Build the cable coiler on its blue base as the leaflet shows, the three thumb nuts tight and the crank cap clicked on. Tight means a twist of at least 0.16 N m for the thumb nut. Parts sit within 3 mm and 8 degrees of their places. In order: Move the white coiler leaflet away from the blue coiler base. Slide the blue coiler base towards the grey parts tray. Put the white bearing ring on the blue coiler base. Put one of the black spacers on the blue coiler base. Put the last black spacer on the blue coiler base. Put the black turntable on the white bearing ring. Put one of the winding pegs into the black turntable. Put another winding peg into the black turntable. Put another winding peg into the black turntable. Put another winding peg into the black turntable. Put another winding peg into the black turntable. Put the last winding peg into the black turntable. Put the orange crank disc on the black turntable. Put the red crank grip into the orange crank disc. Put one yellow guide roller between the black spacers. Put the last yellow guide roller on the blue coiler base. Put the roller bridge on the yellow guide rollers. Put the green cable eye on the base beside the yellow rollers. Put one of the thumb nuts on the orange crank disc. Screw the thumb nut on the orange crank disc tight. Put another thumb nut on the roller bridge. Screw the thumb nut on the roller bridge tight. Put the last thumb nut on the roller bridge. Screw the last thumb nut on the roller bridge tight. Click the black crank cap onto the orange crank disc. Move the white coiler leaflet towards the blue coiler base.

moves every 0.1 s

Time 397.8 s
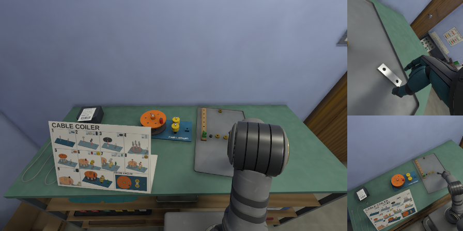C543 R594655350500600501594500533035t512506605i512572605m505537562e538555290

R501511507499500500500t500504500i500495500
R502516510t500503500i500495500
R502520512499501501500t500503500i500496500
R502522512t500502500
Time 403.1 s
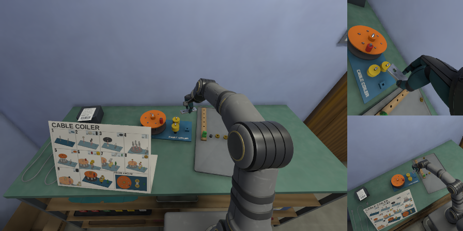C543 R519619392501600500465501594010t513524604i513556606m505538553e540557293

R479505511500475501500
R480507510500474501500
R482509509501474501500t502511497m500500499
R484510509500475501500
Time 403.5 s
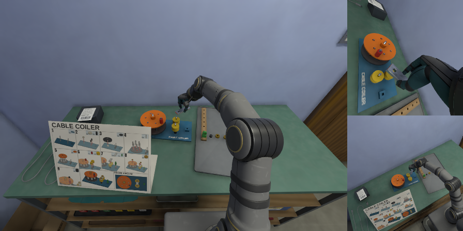C543 R512621395501600500441501581010t513524604i513556606m505538553e543562300

R485512508500475501500
R487514508500475500500
R488516506500475500500
R489518506501474500500
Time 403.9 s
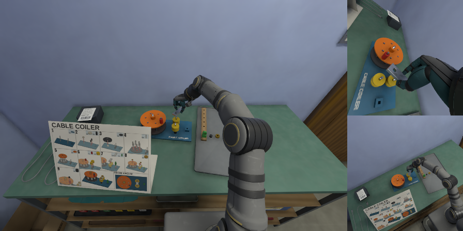C543 R507625398500600500421501562010t514524604i513556606m505538552e544569308

R491520505500474500500
R492521504500474500500
R494522503500475501500
R495523502500475501500
